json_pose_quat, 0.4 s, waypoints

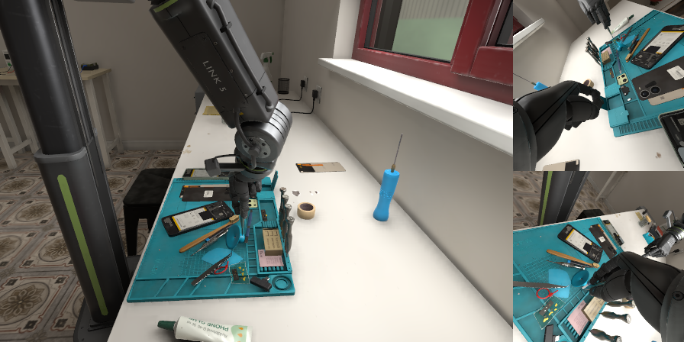R 291 -419 862, 3 -11 -99, -7 99 -11, 3, tips 12 32 105, 20 47 105, 5 48 106, -9 34 51, -18 34 47. L 421 -120 842, -6 0 -100, -13 99 1, 0, tips 28 -65 79, 24 -89 104, 5 -33 54, -8 -32 49, -18 -31 46. Base. Camera 189 -866 1180, 24 86 -45, 96 -26 2
{"right": {"position": [0.291, -0.419, 0.862], "rotation": [0.013, -0.036, 0.998, -0.054], "gripper": 0.003, "thumb": [0.012, 0.032, 0.105], "index": [0.020, 0.047, 0.105], "middle": [0.005, 0.048, 0.106], "ring": [-0.009, 0.034, 0.051], "little": [-0.018, 0.034, 0.047]}, "left": {"position": [0.421, -0.120, 0.842], "rotation": [0.028, 0.063, -0.998, -0.003], "gripper": 0.000, "thumb": [0.028, -0.065, 0.079], "index": [0.024, -0.089, 0.104], "middle": [0.005, -0.033, 0.054], "ring": [-0.008, -0.032, 0.049], "little": [-0.018, -0.031, 0.046]}, "base": [0.000, 0.000, 0.000]}

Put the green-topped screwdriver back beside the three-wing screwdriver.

{"right": {"position": [0.299, -0.475, 0.873], "rotation": [-0.003, 0.280, 0.958, -0.057], "gripper": 0.000, "thumb": [0.012, 0.036, 0.104], "index": [0.020, 0.044, 0.105], "middle": [0.006, 0.046, 0.104], "little": [-0.018, 0.034, 0.046]}, "left": {"index": [0.024, -0.092, 0.102]}}
